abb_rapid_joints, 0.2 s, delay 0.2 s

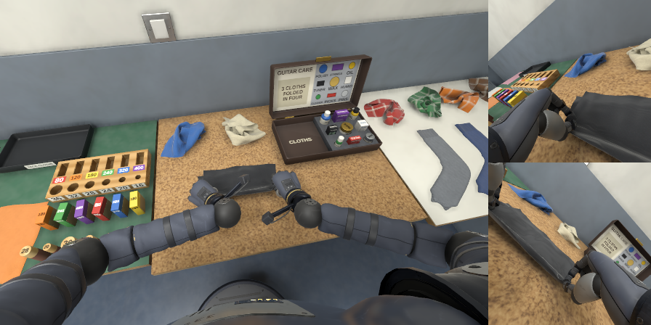R joints 16 47 -64 111 -23 -52 76, 463 -172 25, 34 -2 -94, 93 17 33, 0, tips 16 41 122, 16 55 124, 7 45 63, -10 43 56, -22 42 51. L joints 33 17 -82 95 -15 -101 124, 477 64 25, 35 -2 -94, -67 -71 -23, 0, tips 15 -40 123, 17 -53 125, 7 -45 63, -10 -43 56, -22 -42 51. Torso joints 810. Base. Head -8 55. Camera 121 -10 691, 57 -8 -82, -14 -99 0
T_ROB_R: MoveAbsJ [15.9,46.7,-64.2,111.5,-23.5,-52.5,76.0], vmax, fine, tool0;
T_ROB_R: g_MoveTo 0.0;
T_ROB_R: Set_thumb [15.5,41.4,122.1];
T_ROB_R: Set_index [16.4,55.4,123.8];
T_ROB_R: Set_middle [6.7,44.8,62.6];
T_ROB_R: Set_ring [-10.0,43.2,55.8];
T_ROB_R: Set_little [-21.8,41.5,51.1];
T_ROB_L: MoveAbsJ [33.4,16.8,-81.9,95.2,-14.5,-101.1,124.3], vmax, fine, tool0;
T_ROB_L: g_MoveTo 0.0;
T_ROB_L: Set_thumb [14.8,-40.0,123.2];
T_ROB_L: Set_index [17.2,-53.3,124.6];
T_ROB_L: Set_middle [6.7,-45.0,62.9];
T_ROB_L: Set_ring [-9.9,-42.7,55.7];
T_ROB_L: Set_little [-21.8,-41.6,51.0];
Set_torso [810.5];
Set_base [0.0,0.0,0.0];
Set_head [-8.0,54.9];

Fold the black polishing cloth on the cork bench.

T_ROB_R: MoveAbsJ [14.9,46.8,-64.2,112.0,-24.4,-52.7,76.4], vmax, fine, tool0;
T_ROB_R: Set_thumb [19.4,67.5,108.8];
T_ROB_R: Set_index [21.4,29.7,110.3];
T_ROB_R: Set_ring [-10.2,43.5,55.6];
T_ROB_R: Set_little [-21.1,40.7,51.4];
T_ROB_L: MoveAbsJ [32.7,17.0,-82.2,95.8,-15.1,-101.5,124.6], vmax, fine, tool0;
T_ROB_L: Set_thumb [19.0,-69.9,108.1];
T_ROB_L: Set_index [22.0,-24.6,108.4];
T_ROB_L: Set_ring [-10.0,-43.0,55.3];
T_ROB_L: Set_little [-21.4,-41.6,51.1];
Set_head [-8.2,54.9];
